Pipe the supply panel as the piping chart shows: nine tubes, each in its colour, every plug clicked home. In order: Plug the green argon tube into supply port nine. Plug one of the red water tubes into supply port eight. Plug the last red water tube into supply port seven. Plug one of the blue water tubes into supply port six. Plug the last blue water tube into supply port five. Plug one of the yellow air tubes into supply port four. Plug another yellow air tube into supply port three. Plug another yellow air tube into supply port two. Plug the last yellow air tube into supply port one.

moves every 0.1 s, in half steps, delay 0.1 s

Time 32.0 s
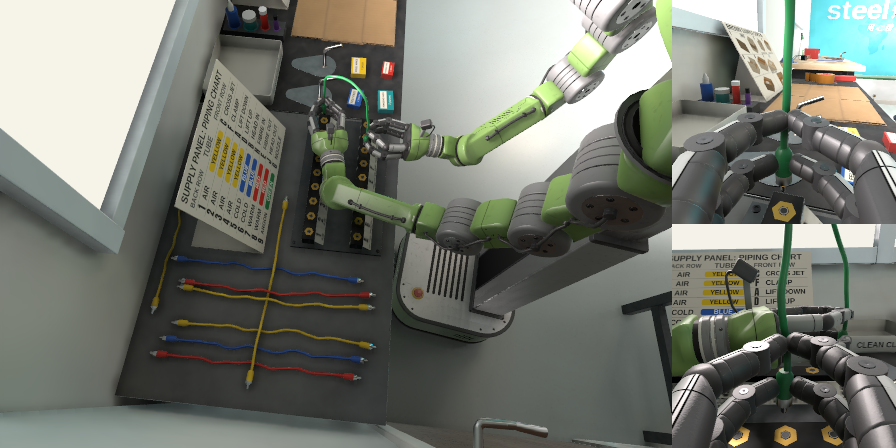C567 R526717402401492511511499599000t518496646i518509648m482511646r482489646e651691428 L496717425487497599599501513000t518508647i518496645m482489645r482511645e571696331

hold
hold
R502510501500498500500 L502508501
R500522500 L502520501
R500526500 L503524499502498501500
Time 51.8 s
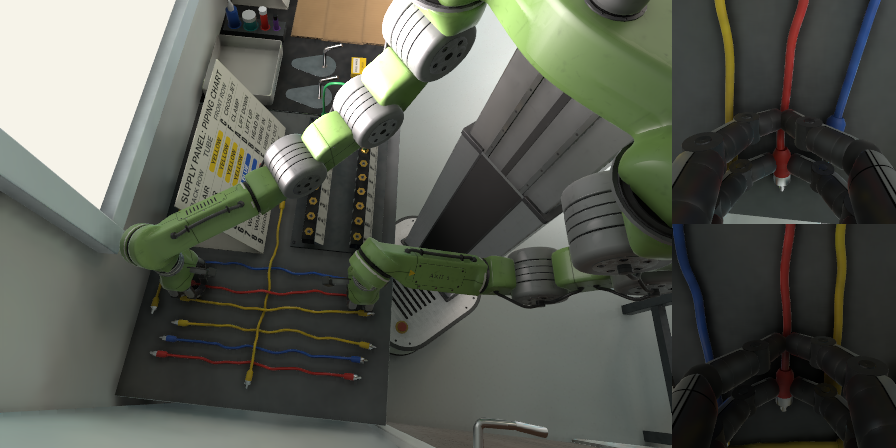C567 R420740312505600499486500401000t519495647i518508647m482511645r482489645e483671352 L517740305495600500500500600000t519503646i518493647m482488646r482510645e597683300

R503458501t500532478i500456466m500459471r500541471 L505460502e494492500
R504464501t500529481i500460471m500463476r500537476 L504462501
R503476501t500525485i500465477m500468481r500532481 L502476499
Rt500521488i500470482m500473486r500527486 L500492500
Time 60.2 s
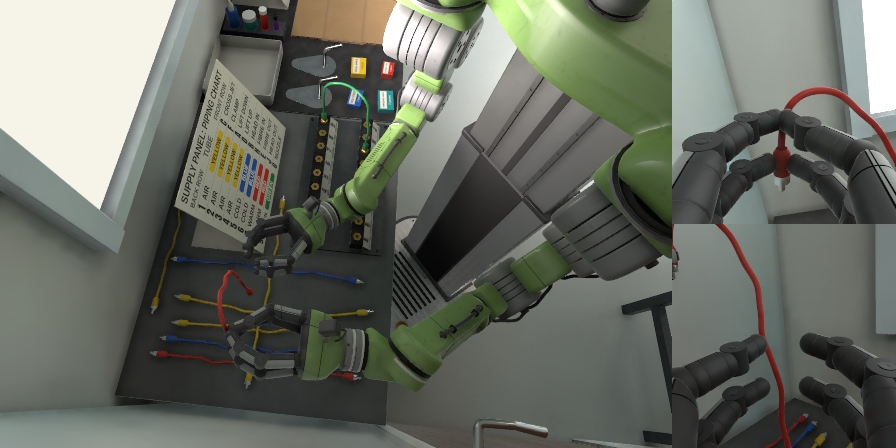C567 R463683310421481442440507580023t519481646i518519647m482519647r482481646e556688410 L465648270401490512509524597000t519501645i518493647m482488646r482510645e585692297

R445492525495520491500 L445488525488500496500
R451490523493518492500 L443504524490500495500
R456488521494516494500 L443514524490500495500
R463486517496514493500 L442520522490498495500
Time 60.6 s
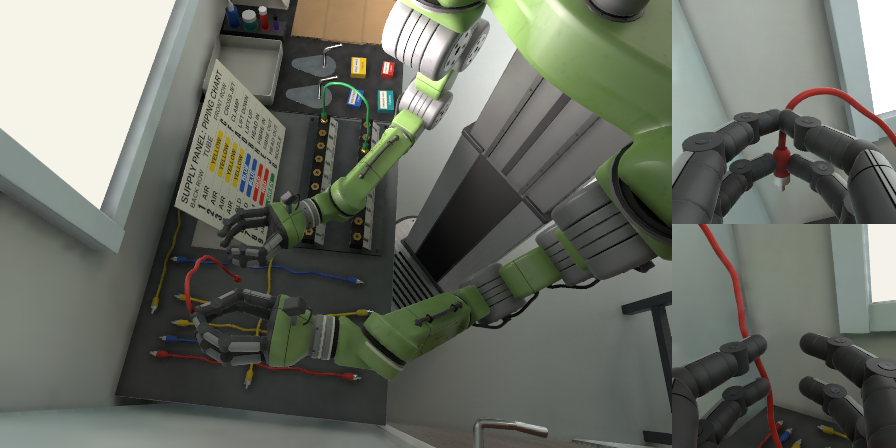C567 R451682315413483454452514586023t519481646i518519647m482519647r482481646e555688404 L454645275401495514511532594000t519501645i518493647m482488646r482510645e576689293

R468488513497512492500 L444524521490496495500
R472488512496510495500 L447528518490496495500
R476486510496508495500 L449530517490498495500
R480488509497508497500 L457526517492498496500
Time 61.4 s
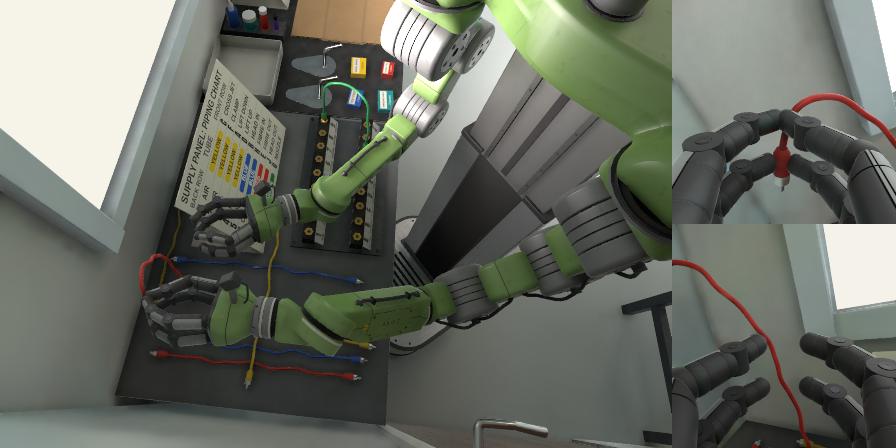C567 R440678320407488466464521591023t519481646i518519647m482519647r482481646e551685397 L434654281401502511511543590000t519501645i518493647m482488646r482510645e563687293

hold
hold
hold
hold
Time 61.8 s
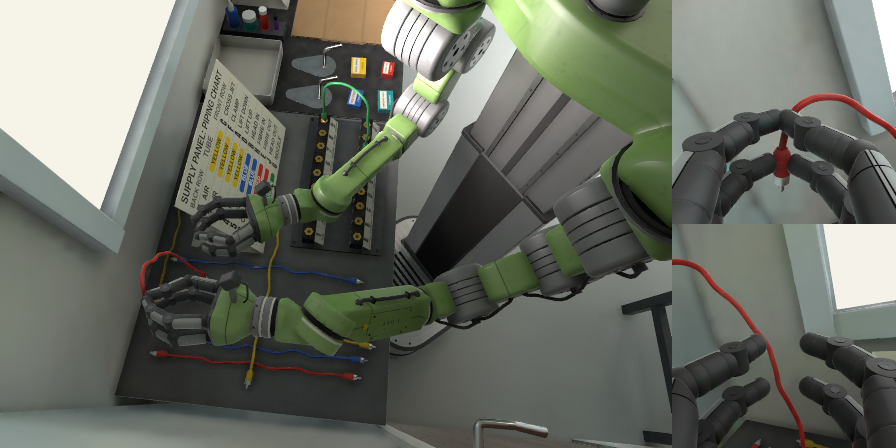C567 R440678320407488466464520591023t519481646i518519647m482519647r482481646e551685398 L434654281401502511511543590000t519501645i518493647m482488646r482510645e563687293

hold
hold
hold
hold
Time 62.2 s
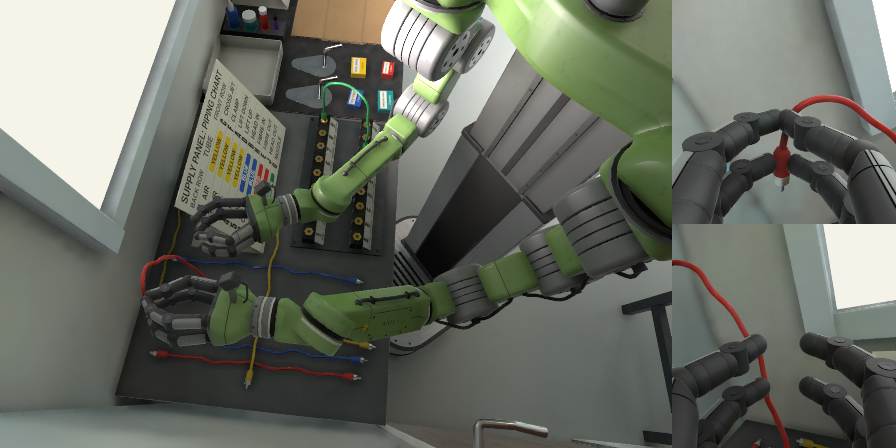C567 R440678320407488466464520591023t519481646i518519647m482519647r482481646e551685398 L434654281401502511511543590000t519501645i518493647m482488646r482510645e563687293

hold
hold
hold
hold
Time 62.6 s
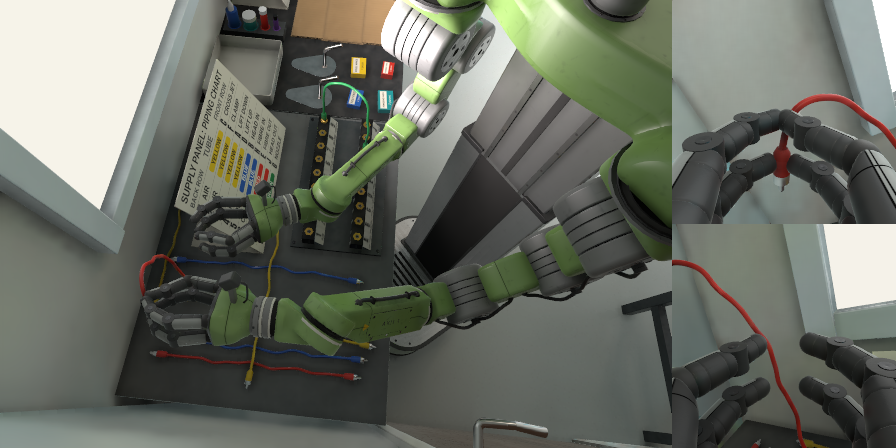C567 R440678320407488466464520591023t519481646i518519647m482519647r482481646e551685398 L434654281401502511511543590000t519501645i518493647m482488646r482510645e563687293

hold
R486480515497504503500 L500500513
R470460531493510504500 L498500524
R460444543490514508500 L495500535502500499500
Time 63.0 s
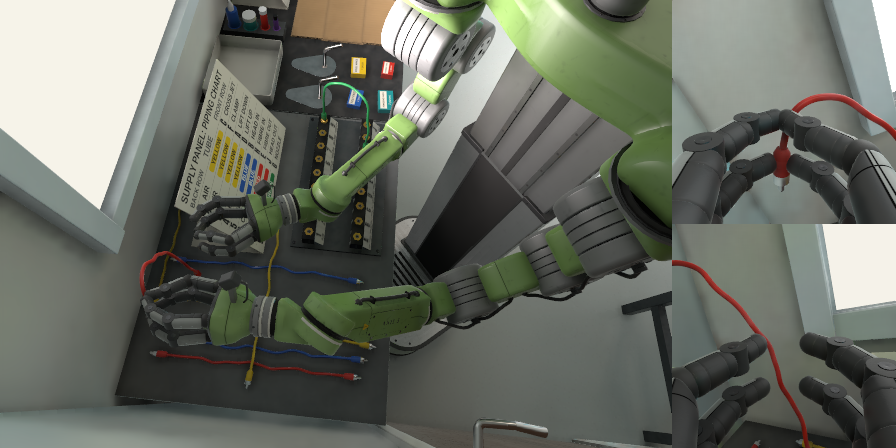C567 R439677321407487467465521591023t519481646i518519647m482519647r482481646e551685397 L434654282401502511511543590000t519501645i518493647m482488646r482510645e563687293

R457440548490514508500 L496498539
R459436552490514508500 L496500544
R459436554492514509500 L496498544
R460436556492516509500 L497498547
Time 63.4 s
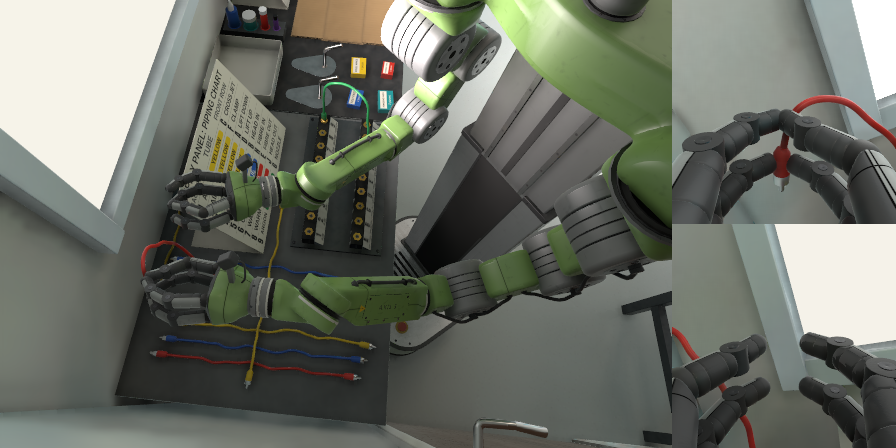C567 R430665331405480477472526593023t519481646i518519647m482519647r482481646e550684393 L433655290401502511511542590000t519501645i518493647m482488646r482510645e563687295

R460438556492518507500 L497500554
R459444552492520503500 L497508566499502498500
R458454544494520500500e464488476 L500518574499500496500
R471474533496520495500e471492482 L511544557496496493500
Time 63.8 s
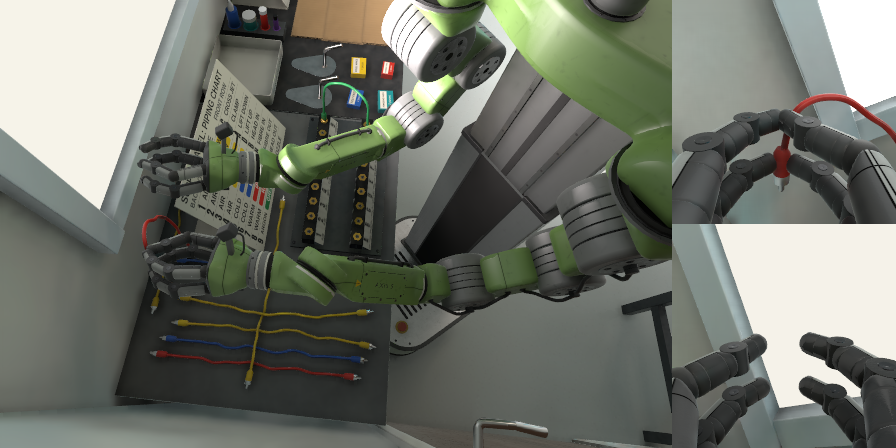C567 R421652342404475490482530594023t519481646i518519647m482519647r482481646e546682388 L431655301401502511511542590000t519501645i518493647m482488646r482510645e563686299

R487498523499518492500 L524566532492492488500
R502518518499514492500 L541572509489488480500t499468476e541516507
R510526518500510494500 L553562495489486474500e542512505
R510528518502506495500 L559544488488482470500e537502504
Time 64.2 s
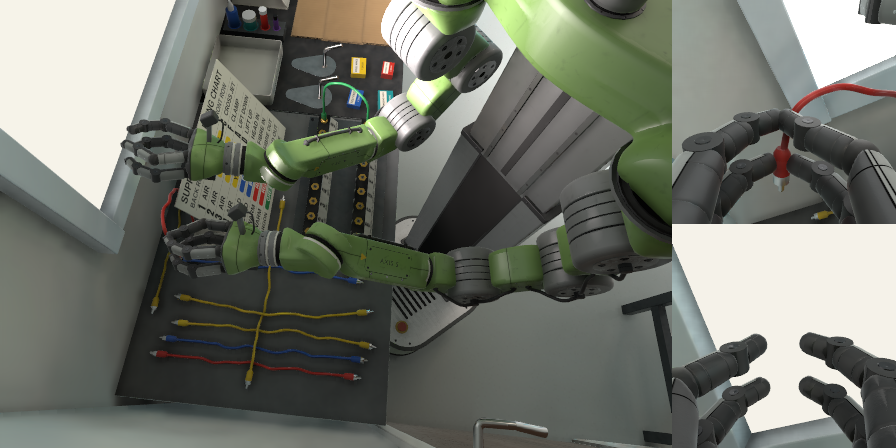C567 R416651349402479502495532595023t519481646i518519647m482519647r482481646e542681386 L435668309401512506511546588000t519501645i518493647m482488646r482510645e570688302

R506528517502506495500 L563530487487480468500e527496506
R505528515 L566522488488480466500
R506526513501504497500 L567522486488478466500
R506518511 L569522481491478467500t500468476
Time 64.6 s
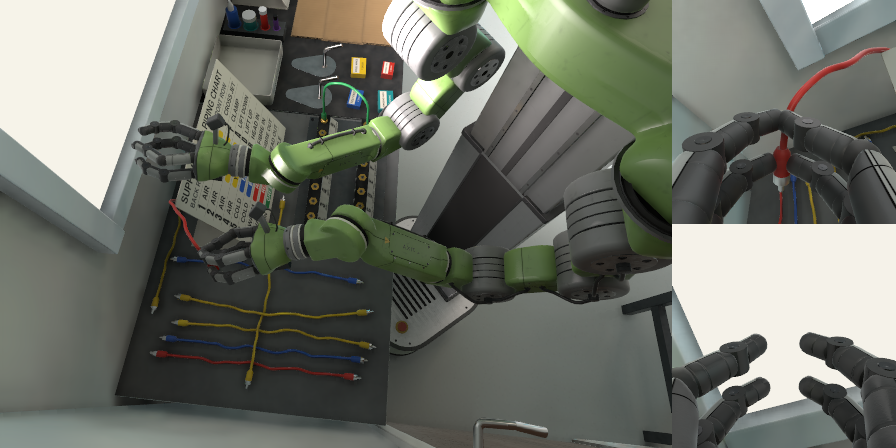C567 R417657352402483506500531595023t519481646i518519647m482519647r482481646e544682387 L448676306406533491510551585000t518501645i518493647m482488646r482510645e576688303

R505512509 L571526478495478466500
R504508507499502498500 L571528478497478465500
R504504505499504498500 L573532479499478465500
L576538481500478464500
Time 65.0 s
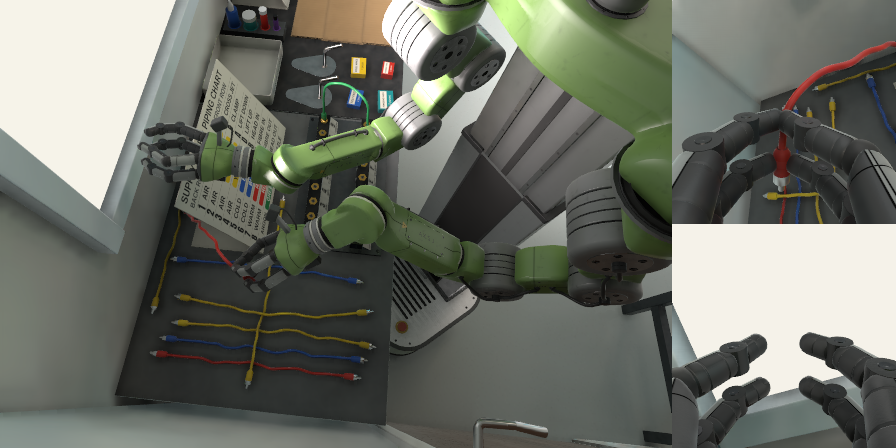C567 R418660354402484507502530595023t519481646i518519647m482519647r482481646e545683388 L463682302419553475509553584000t518501645i518493647m482488646r482509645e580686303

R503500503500502500500 L576542481500478464500
R501498504500502500500 L574546481500478462500
L574548481502480463500
R503498501500502500500 L572552482507482464500
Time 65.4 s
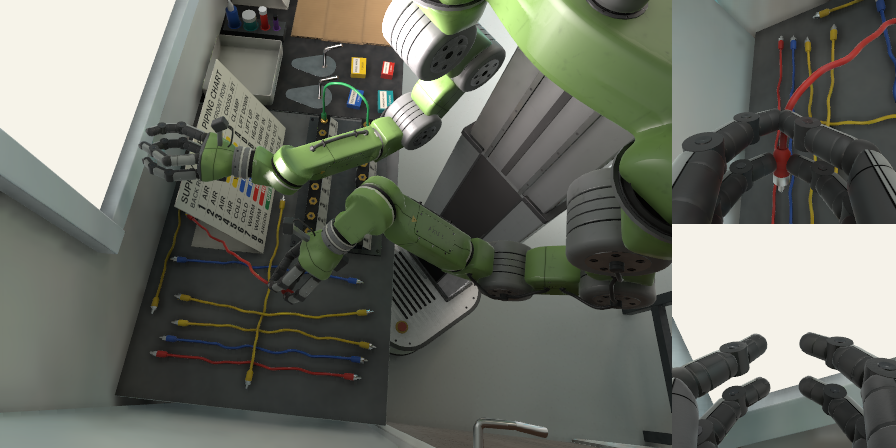C567 R418661355402484509504530595023t519481646i518519647m482519647r482481646e545683388 L479692297439571464509551586000t518501645i518493647m482488646r482509645e583683303

R503498503 L568558481509484465500
L563564481514488466500
L561566481520490466500
R503498501501502502500 L562566479523492469500
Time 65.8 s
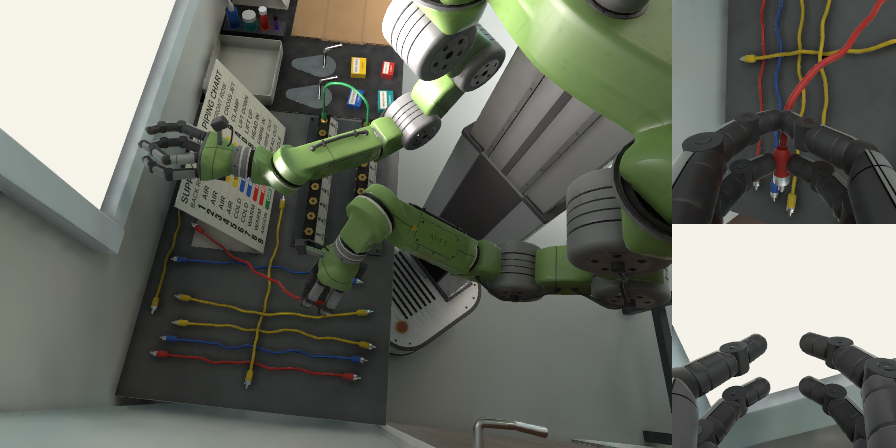C567 R418661355402484510505530595023t519481646i518519647m482519647r482481646e545682388 L494704294462585464510543590000t518501645i518493647m482488646r482509645e587681302

L563566481524494473500
R503498501 L557570483524494477500
L552574484526494478500
L542580488527496480500
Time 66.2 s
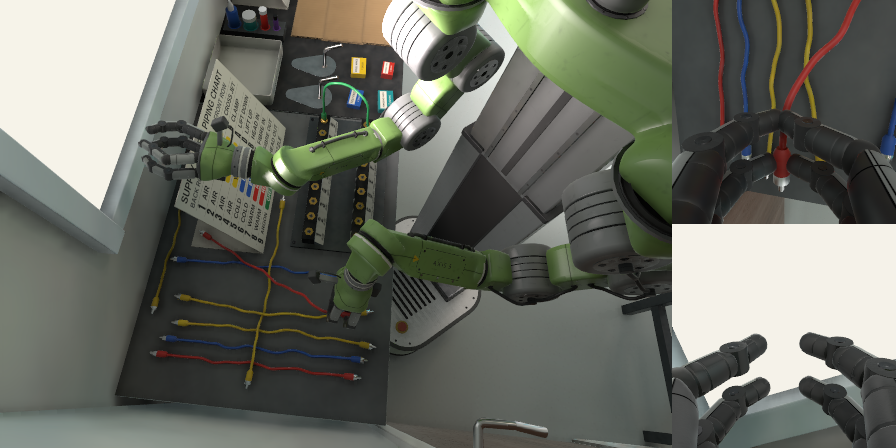C567 R418660356402483511505530595023t519481646i518519647m482519647r482481646e545683387 L507719290482596478512524596000t518501645i518493647m482488646r482509645e592680301

R503498501 L534582488526496483500
R503498501501498502500 L525572492521496488500
L517556494516498492500
L510532499509500495500
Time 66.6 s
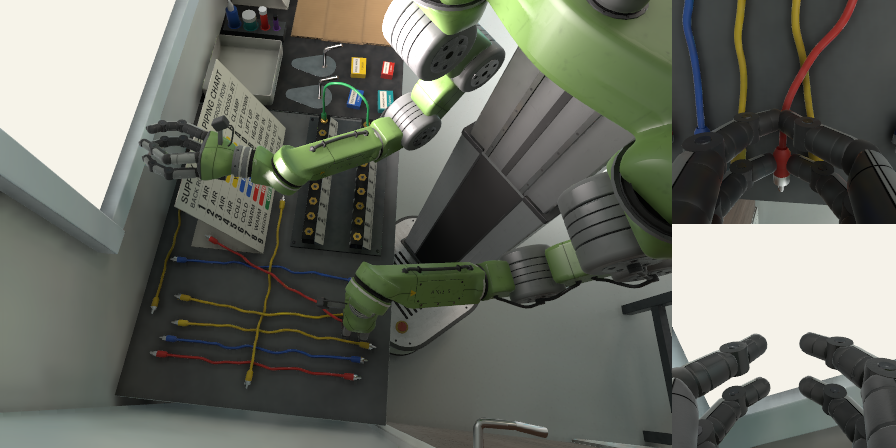C567 R418660356402483510505530595023t519481646i518519647m482519647r482481646e545683388 L514736288494600496511505599000t518501645i518493647m482488646r482509645e594682301

L504510501504500499500
hold
hold
hold
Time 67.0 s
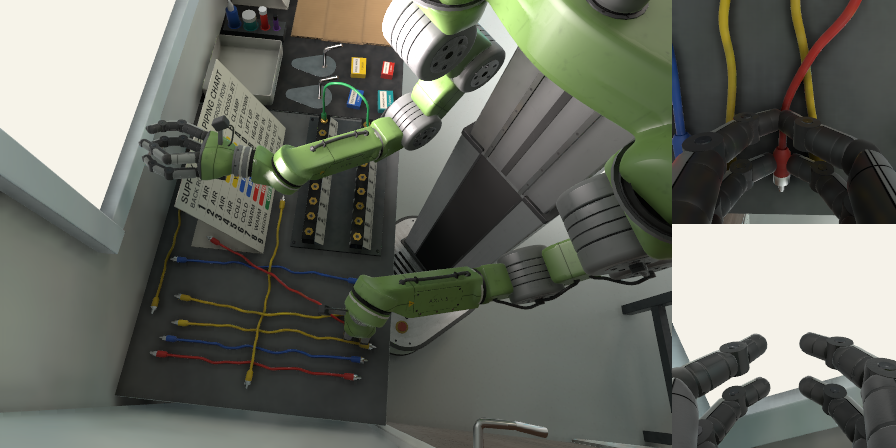C567 R418660356402483510504530595023t519481646i518519647m482519647r482481646e545683388 L515740288496600500511500599000t518501645i518493647m482488646r482509645e594682301

L502500499
hold
hold
L502500499
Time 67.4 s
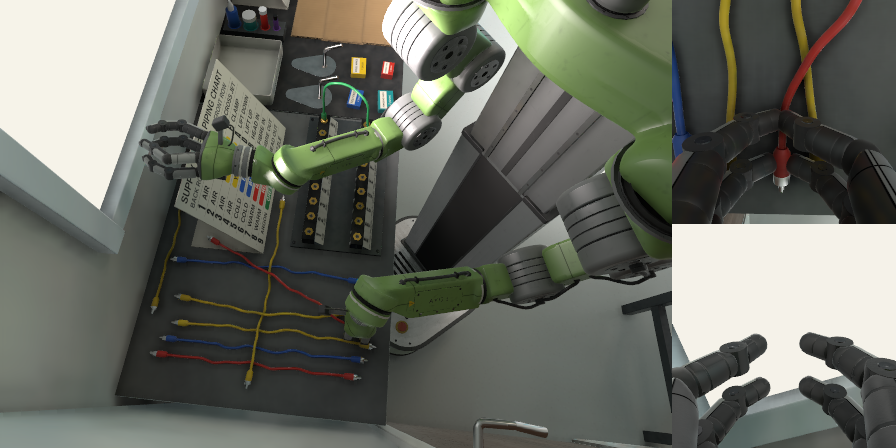C567 R418660356402483510504530595023t519481646i518519647m482519647r482481646e545683388 L516740288496600500511500599000t518501645i518493647m482488646r482509645e594682301

hold
hold
hold
hold
hold
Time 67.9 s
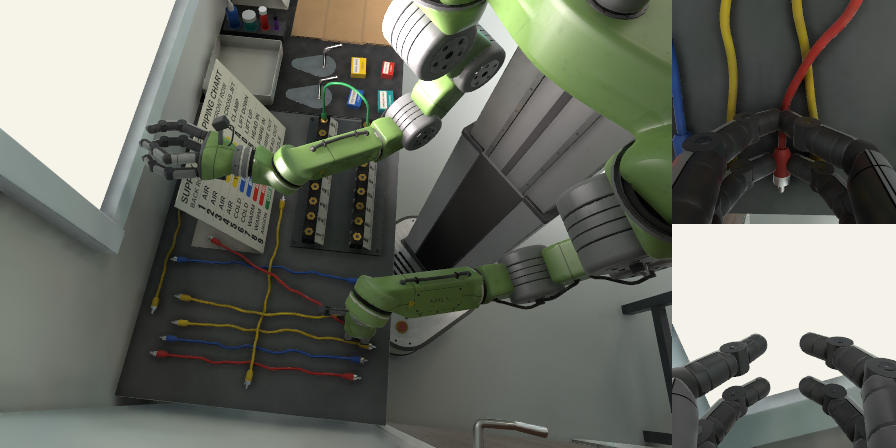C567 R418660356402483510504530595023t519481646i518519647m482519647r482481646e545683388 L516740288496600500511500599000t518501645i518493647m482488646r482509645e594683301

hold
hold
hold
hold
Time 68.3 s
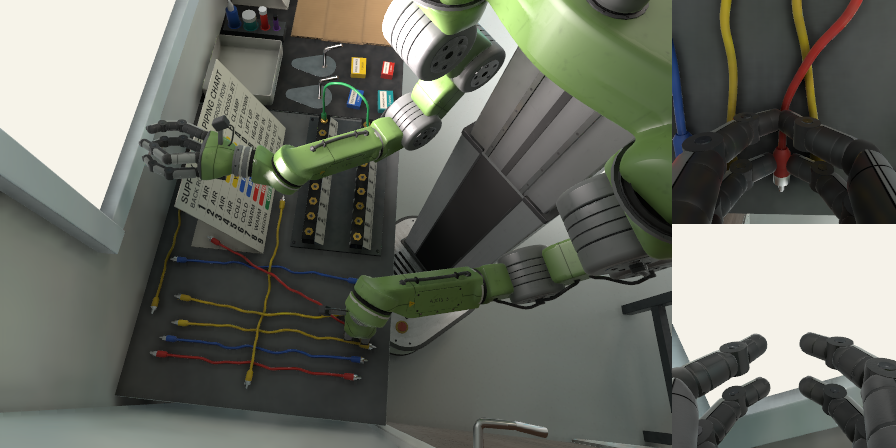C567 R418660356402483510504530595023t519481646i518519647m482519647r482481646e545683388 L516740288496600500511500599000t518501645i518493647m482488646r482509645e594683301

L502484499
L502468499e496494499
L500462500e494494500
L501468502
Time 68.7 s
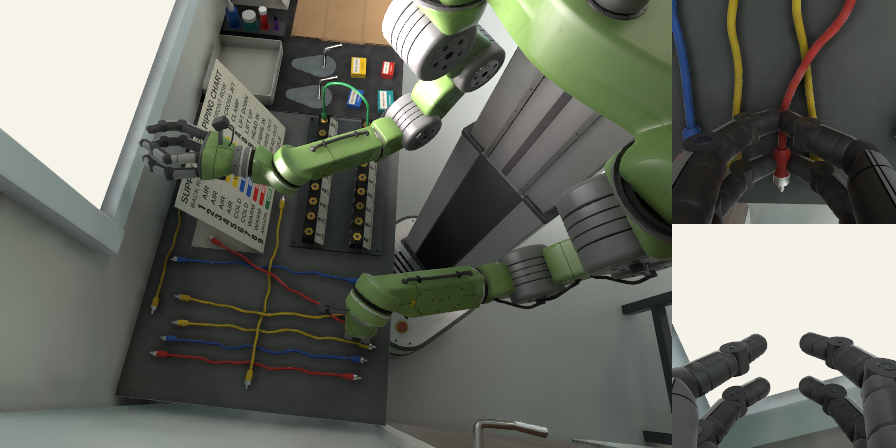C567 R418660356402483510504530595023t519481646i518519647m482519647r482481646e545683388 L516736288496600500511500599000t518501645i518493647m482488646r482509645e594682301

L501480502
hold
hold
hold
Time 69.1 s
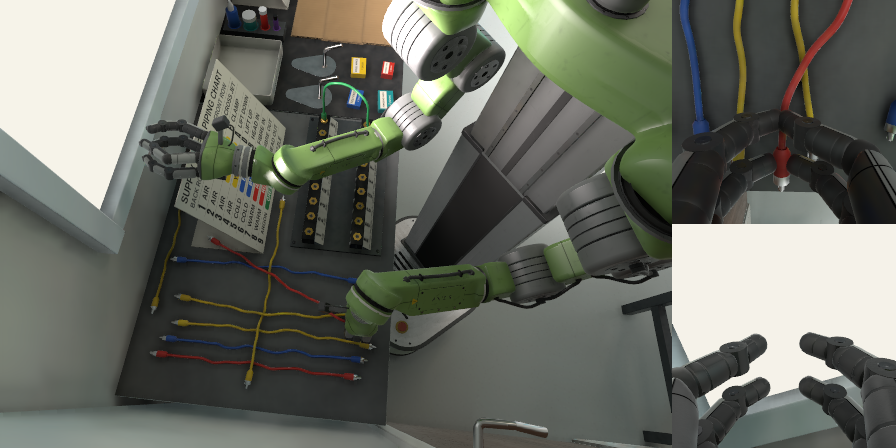C567 R418660356402483510504530595023t519481646i518519647m482519647r482481646e545683388 L515732288496600500511500599000t518501645i518493647m482488646r482509645e593681301

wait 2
B500501501
B495507501
B487518500
B479529500
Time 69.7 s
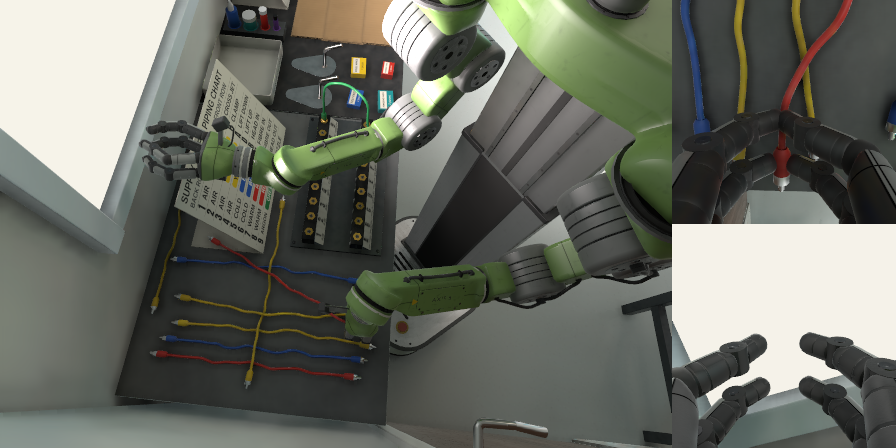C567 R418661355402483510504530595023t519481646i518519647m482519647r482481646e546683387 L516733287496600500511500599000t518501645i518493647m482488646r482509645e594681300

B472538500
B467546500
B464551500
B463552500
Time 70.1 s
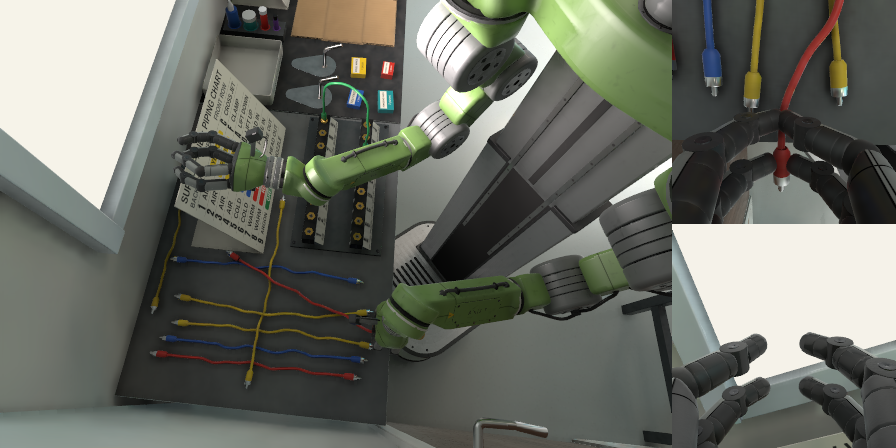C567 R436660349402483510504530595023t519481646i518519647m482519647r482481646e564683381 L534732281496600500511500599000t518501645i518493647m482488646r482509645e612681294

B463550500
B465547500
B470541501
B476533500
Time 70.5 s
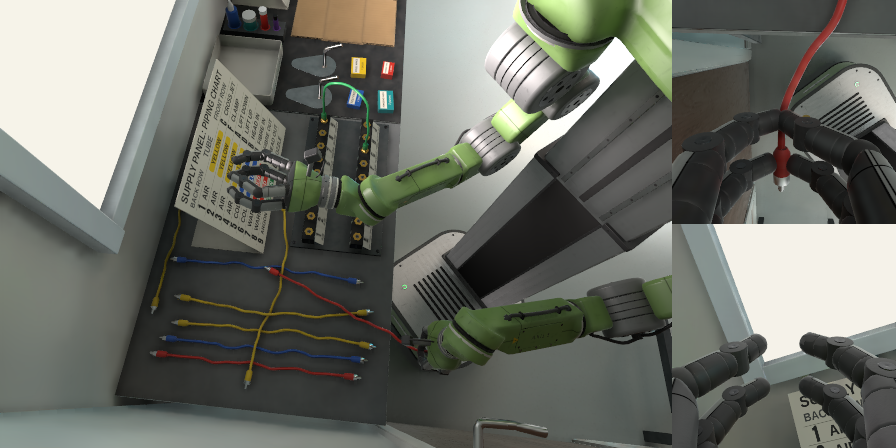C567 R461660339402482510504530595023t519481646i518519647m482519647r482481646e588683371 L558732271496600500511500599000t518501645i518493647m482488646r482509645e635681285

B484523500
R492504503 B492511500
hold
hold
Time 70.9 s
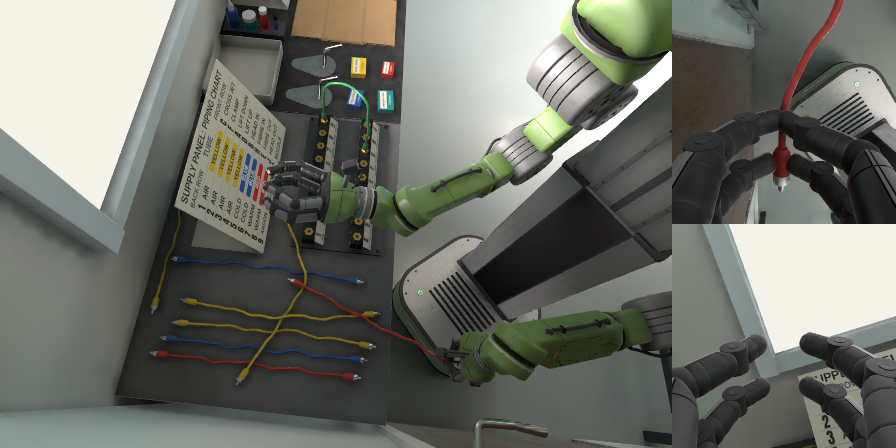C567 R474659334402482510504530595023t519481646i518519647m482519647r482481646e600683367 L571732266495600500511500599000t518501645i518493647m482488646r482509645e648681280

L496500501499500498500
hold
hold
hold
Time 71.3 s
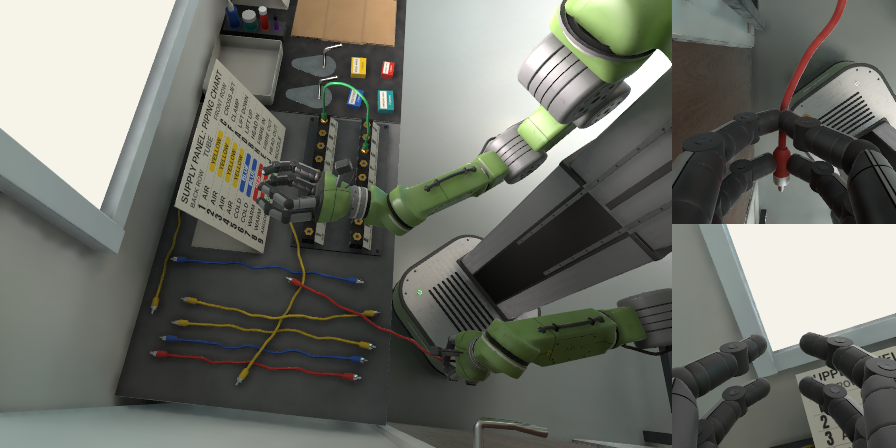C567 R471661335402483510504530595023t519481646i518519647m482519647r482481646e599683367 L569733267497600500511500599000t518501645i518493647m482488646r482509645e647681280

hold
hold
hold
hold
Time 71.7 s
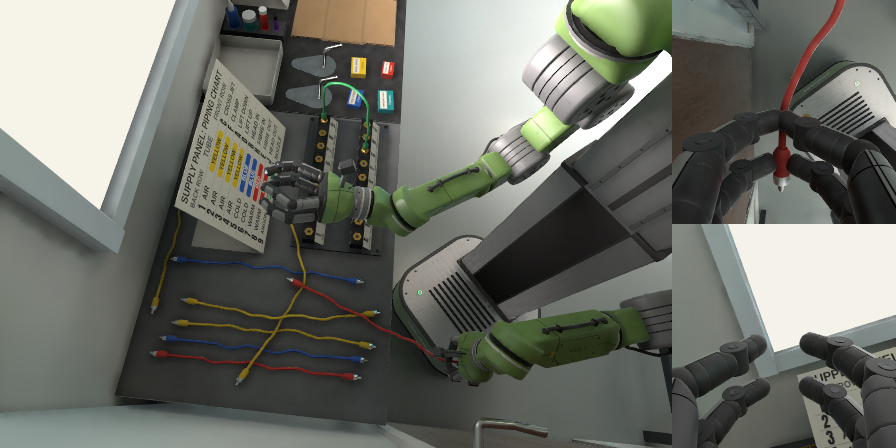C567 R473660334402483510504530595023t519481646i518519647m482519647r482481646e600683367 L570732266496600500511500599000t518501645i518493647m482488646r482509645e647681280

hold
hold
hold
hold
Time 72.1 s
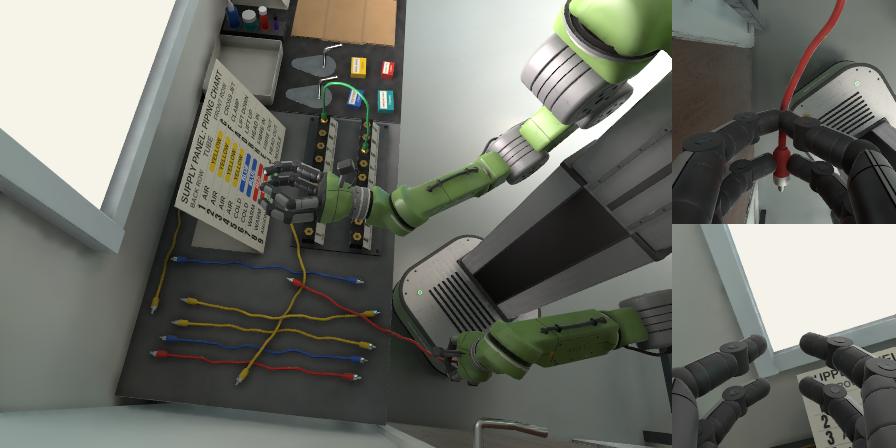C567 R472660334402483510504530595023t519481646i518519647m482519647r482481646e599683367 L570732267496600500511500599000t518501645i518493647m482488646r482509645e647681280

hold
hold
hold
hold
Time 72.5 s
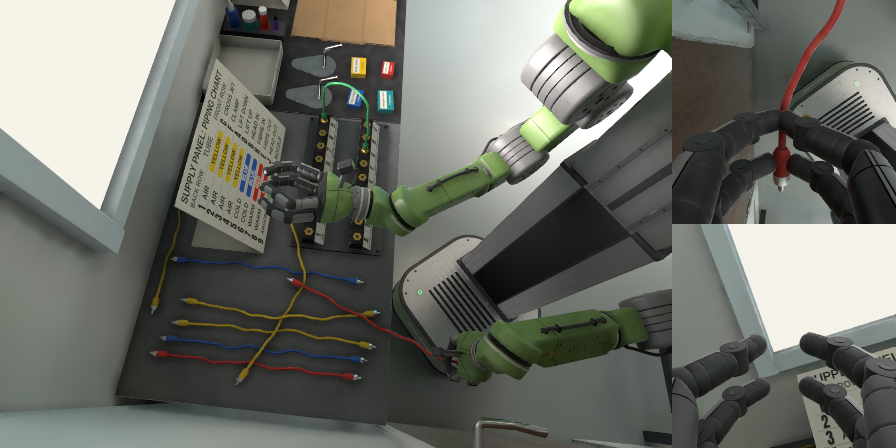C567 R472660334402483510504530595023t519481646i518519647m482519647r482481646e599683367 L570732267496600500511500599000t518501645i518493647m482488646r482509645e647681280

hold
hold
hold
hold
hold
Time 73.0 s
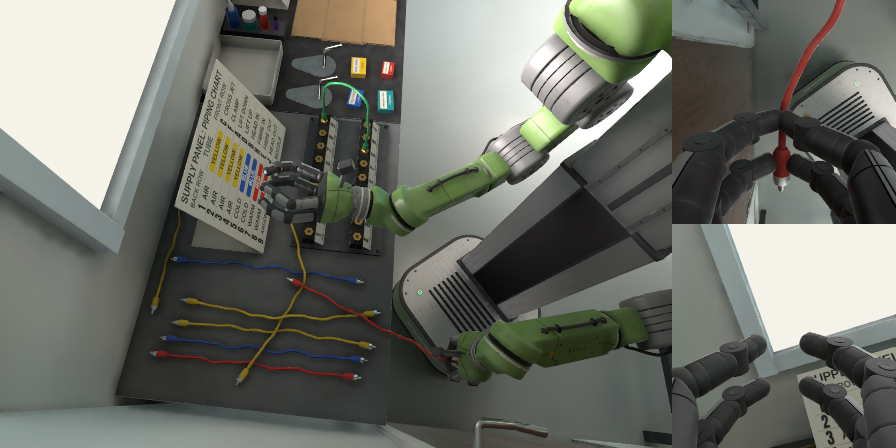C567 R472660334402483510504530595023t519481646i518519647m482519647r482481646e599683367 L570732267496600500511500599000t518501645i518493647m482488646r482509645e647681280

hold
hold
hold
hold
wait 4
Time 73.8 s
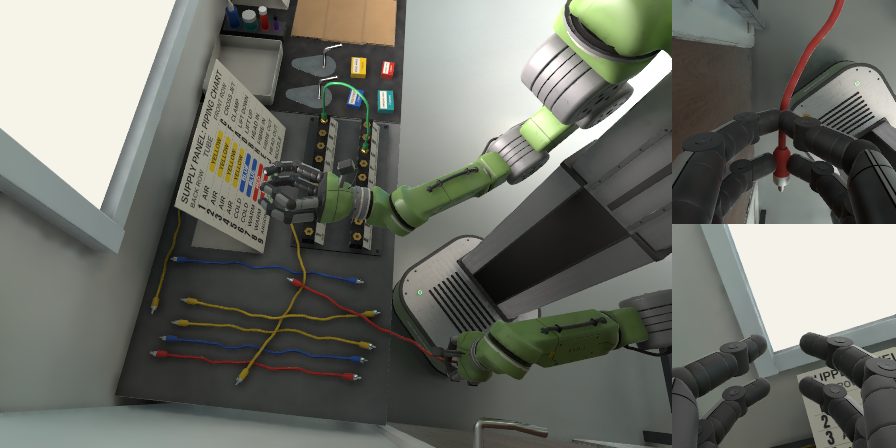C567 R472660334402483510504530595023t519481646i518519647m482519647r482481646e599683367 L570732267496600500511500599000t518501645i518493647m482488646r482509645e647681280

hold
hold
hold
hold
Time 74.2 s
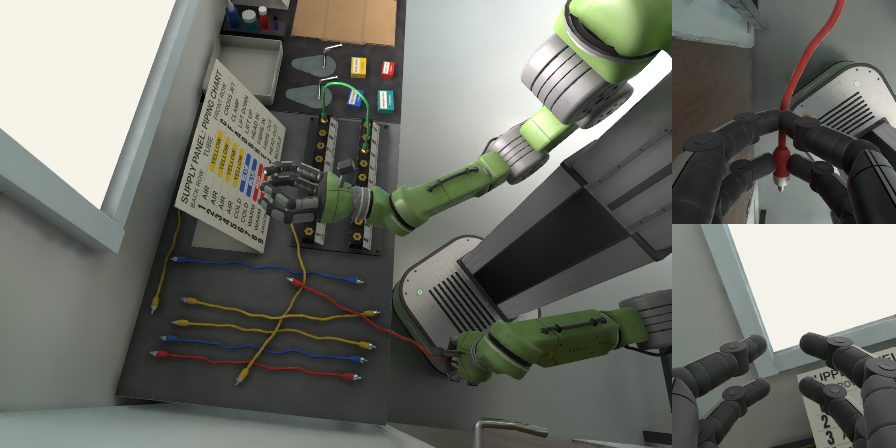C567 R472660334402483510504530595023t519481646i518519647m482519647r482481646e599683367 L570732267496600500511500599000t518501645i518493647m482488646r482509645e647681280

hold
hold
hold
hold
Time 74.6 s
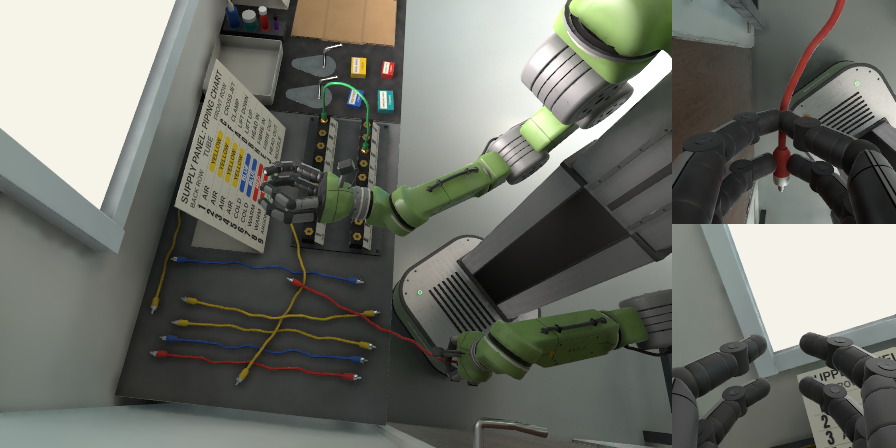C567 R472660334402483510504530595023t519481646i518519647m482519647r482481646e599683367 L570732267496600500511500599000t518501645i518493647m482488646r482509645e647681280

hold
hold
hold
hold
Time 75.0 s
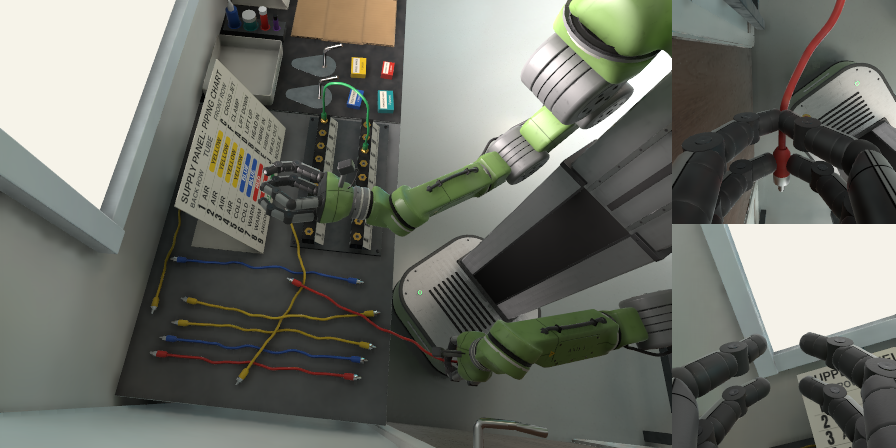C567 R472660334402483510504530595023t519481646i518519647m482519647r482481646e599683367 L570732267496600500511500599000t518501645i518493647m482488646r482509645e647681280

hold
hold
hold
hold
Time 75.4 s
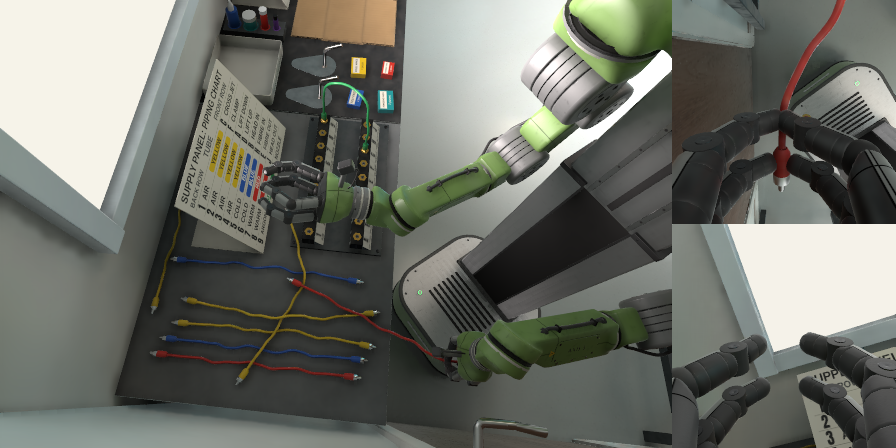C567 R472660334402483510504530595023t519481646i518519647m482519647r482481646e599683367 L570732267496600500511500599000t518501645i518493647m482488646r482509645e647681280

hold
hold
hold
hold
